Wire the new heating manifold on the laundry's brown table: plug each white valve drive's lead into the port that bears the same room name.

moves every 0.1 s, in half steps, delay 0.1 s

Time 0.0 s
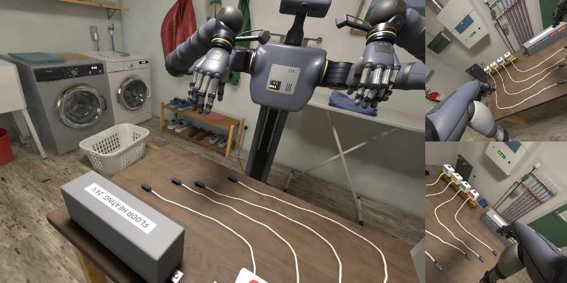C529 R503546379500600500466500406096t515488623i521606624m504606625r487607622l472604602e466538456 L597531380500600500534500594096t515512623i521394624m504394625r487393622l472396602e681512402

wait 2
Ri501500500r500489501l500498501
Ri502500500m501500500r500458494l502476507
Rm502500500r502436467l506446496
Rm502500500r503448447l507438468
Ri501500500r502475456l504461454
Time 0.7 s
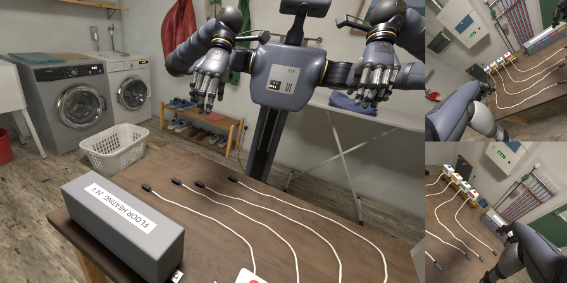C529 R503546379500600500466500406096t515488623i523605624m505606625r488564614l474578609e466538456 L597531380500600500534500594096t515512623i521394624m504394625r487393622l472396602e681512402

Rl502488462
Rl500500484
Rr500501495l501500495
Rr500500498 B504500500
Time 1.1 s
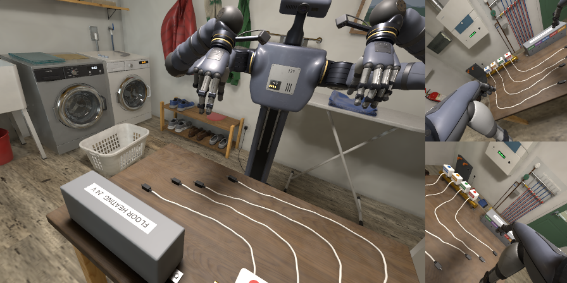C529 R503546379500600500466500406096t515488623i524605624m506606625r490539571l479539562e466538456 L597531380500600500534500594096t515512623i521394624m504394625r487393622l472396602e681512402

Rr500500498 B516500499
Rr500500498l500501499 B530500498
Rr500500498 B543500497
Rr500501499 B552500497
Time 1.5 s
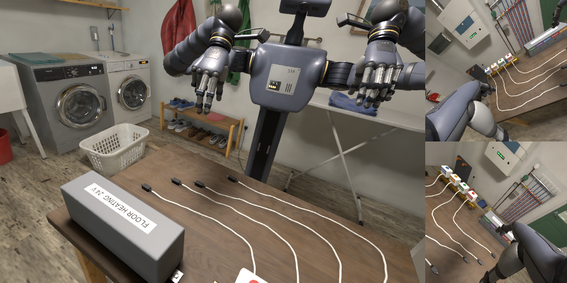C529 R501545374500600499466499406096t515488623i524605624m506606625r490539568l479539560e463538450 L595530375500600499535501594096t515512623i521394624m504394625r487393622l472396602e678512395

B557500496
B556500496
B551500497
Rr500500499 B542500497
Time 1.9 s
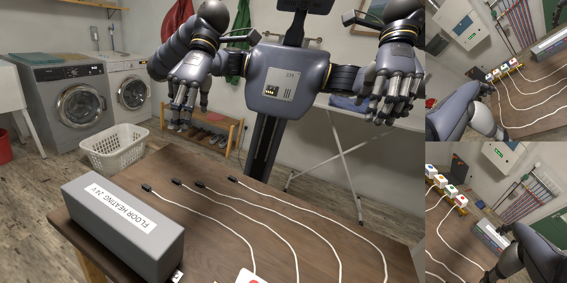C529 R491546351500600500465500406096t515488623i524605624m506606625r490540567l479539560e455538429 L584531351500600500535500593096t515512623i521394624m504394625r487393622l472396602e669512371

B530500498
B515500499
hold
hold
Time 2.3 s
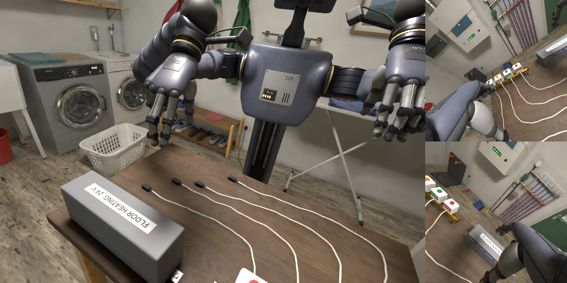C529 R484547338500600500464500407096t515488623i524605624m506606625r490540566l479539560e449538416 L578531337500600501536499593096t515512623i521394624m504394625r487393622l472396602e663512358

hold
hold
hold
hold
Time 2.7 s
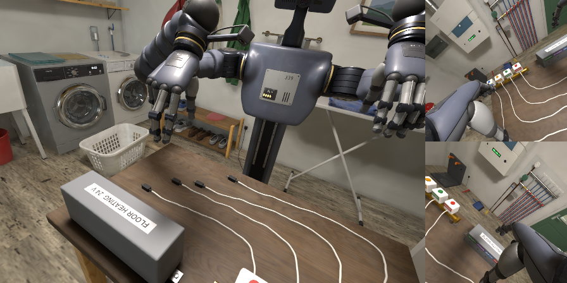C529 R485546339500600500464500407096t515488623i524605624m506606625r490540566l479539560e449538417 L579531339500600500536500593096t515512623i521394624m504394625r487393622l472396602e663512358

hold
hold
hold
R498502499500502500500t500501500i500499500m500499500
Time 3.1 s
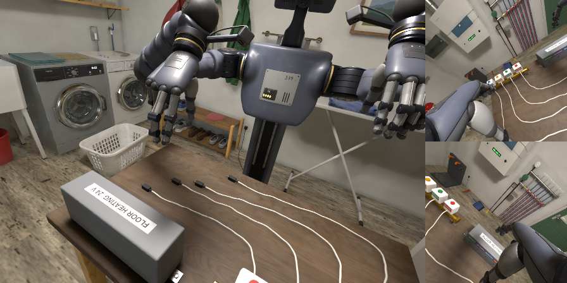C529 R485546339500600500464500407096t515488623i524605624m506606625r490540566l479539560e449538417 L579531339500600500536500593096t515512623i521394624m504394625r487393622l472396602e663512358

R497504500500508500500
R495508506500518500500t500503501i500498501m500496500
R493514510500530500500m500497500e499488502
R492522511500542500500t500505501i500495501m500496500e494468505
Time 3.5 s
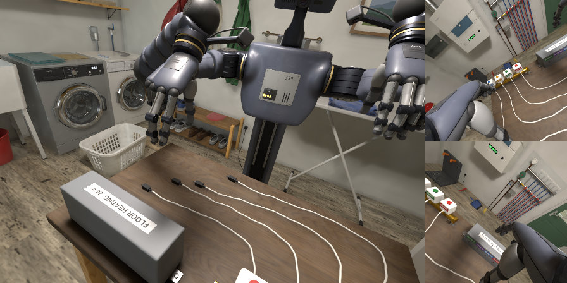C529 R484547339500600500458500409096t515489623i524604625m506605625r490540566l479539560e450538417 L579531338500600500536500593096t515512623i521394624m504394625r487393622l472396602e663512358

R488526513500552500500t500506501i500496501m500499500e496460502
R483528517502560501500t500515503i500493502m500494501r500501498l500500498e501458498 Le500502500
R484528515500564500500t500504500i500496500m500495500r500501500l501500500e507450493
R483532517500564500500t500502499i500497499r500500501e513454489
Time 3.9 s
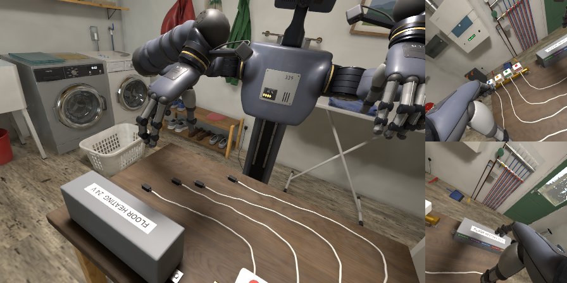C529 R482552342500600500427500432088t515497625i524599626m506601625r490540566l478539559e449530417 L579531338500600500536500593096t515512623i521394624m504394625r487393622l472396602e663512358

R484530515499564502500i500495498m500496499l500500501e514460488
R484530515499564502500t500501499m500495500e519458484
R483530517500564500500t500504500i500496500m500495500e522458484
R483530517500566500500t500506500i500494500m500495500e522466484
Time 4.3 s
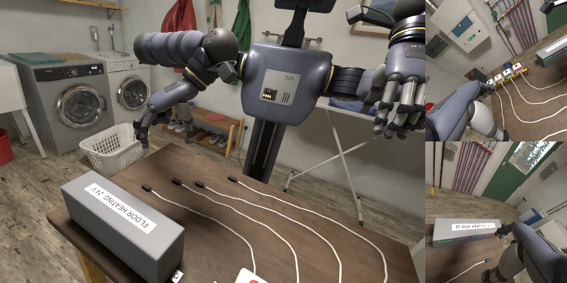C529 R478560346499600499403499475079t515499624i523592625m506594625r490540566l479539560e452520415 L579531338500600500536500593096t515512623i521394624m504394625r487393622l472396602e663512358

R485530517499566502500t500505500i500494500m500495500e523472482
R484530515499564502500t500505500i500495500m500495500e523478482
R483530517499564502500t500505500i500495500m500495500e522480484
R485530517498564503500t500505500i500494500m500495500e519488484
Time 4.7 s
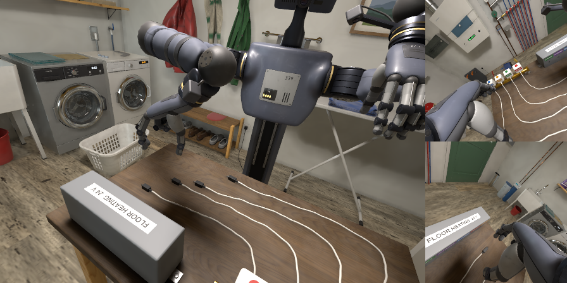C529 R474567350498600499403499525067t515506624i523586625m506588625r490540566l478539560e457514411 L579531338500600500536500593096t515512623i521394624m504394625r487393622l472396602e663512358

R484530515498564503500t500505500m500495500e518492486
R484532515498564503500t500505500i500495500m500495500e519488487
R485530517498564503500t500504500i500496500m500495500e519486487
R485528517498562503500t500504500i500495500m500495500e518486489
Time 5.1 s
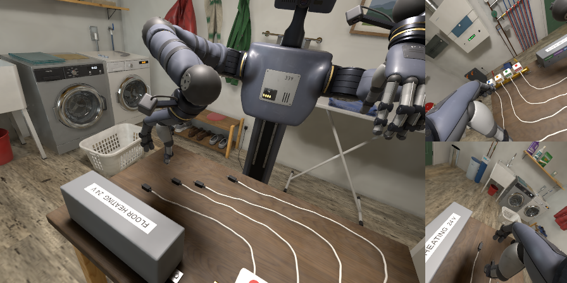C529 R470574354496600499427497568055t515511624i523580625m506582625r490540566l478539560e461511408 L579531338500600500536500593096t515512623i521394624m504394625r487393622l472396602e663512358

R487524515498554503500t500504500m501495500e510500490
R489520512498546503500t500504500i500497500m501495500e500514493
R491518509500536503500t500504500
R493514507500528503500t500505500i500497500r500500499
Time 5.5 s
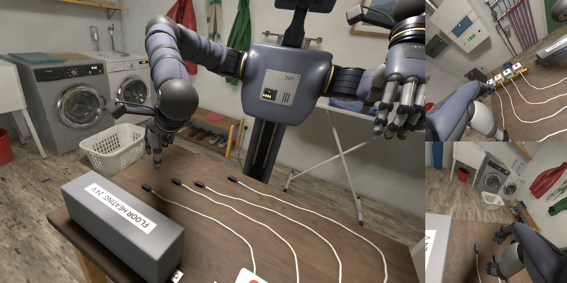C529 R468579357492600500462497593045t515516624i523575625m507576625r490540566l478539560e463511406 L579531338500600500536500593096t515512623i521394624m504394625r487393622l472396602e663512358

R493514507498528503500t501517497i500491499m499492498r500500497l501500498
R493518510498534503500t500501500i500499500m500499500r500500499l501500500
R490524510499546504500t500508499i500496500m500494499r500500499l501500499
R487532511498556506500t499497501i500501501m500500501r500500502l500500501
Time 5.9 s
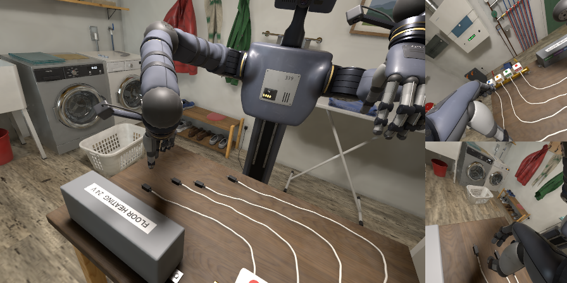C529 R466583358490600501486497599027t516527623i523569625m506570624r490540565l479539558e462514406 L579531338500600500536500593096t515512623i521394624m504394625r487393622l472396602e663512358

R486540512496558505500t500505500i500497500m500498500r500500501
R489544512498558503500t500498501i500499500m500500501
R491544509498550503500t500503500i500498500m500498500
R494544505499540502500t500497500i500501500m500500501
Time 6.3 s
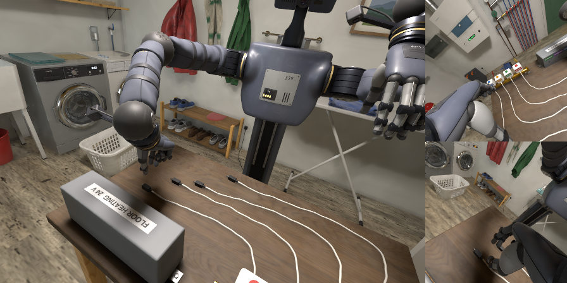C529 R463591361488599505530499595026t515527624i523568625m506569625r490540566l479539559e459521407 L579531338500600500536500593096t515512623i521394624m504394625r487393622l472396602e663512358

R498540503500528500500t500498500i500501500
R499532502500518500500i500501500m500501500
R500516500
R500504500
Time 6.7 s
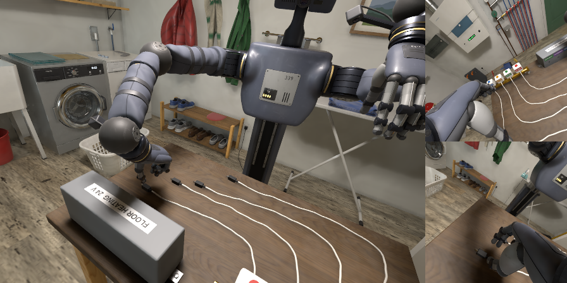C529 R462600362488599508551499586029t515525624i523569625m506569626r490540566l479539559e458527407 L579531338500600500536500593096t515512623i521394624m504394625r487393622l472396602e663512358

hold
hold
R496518502499500502500
R492536504
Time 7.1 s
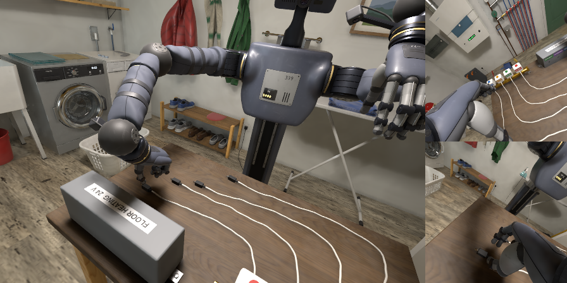C529 R462601362488599507552500586029t515525624i523569625m506569625r490540566l479539559e458528407 L579531338500600500536500593096t515512623i521394624m504394625r487393622l472396602e663512358

R492544504
R493542503
R496532502e506510495
R500522500
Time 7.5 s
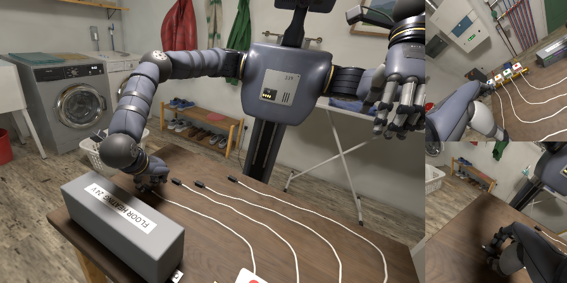C529 R460610363488599507552500586029t515525624i523569625m506569625r490540566l479539559e458533407 L579531338500600500536500593096t515512623i521394624m504394625r487393622l472396602e663512358

hold
R502504501
hold
hold
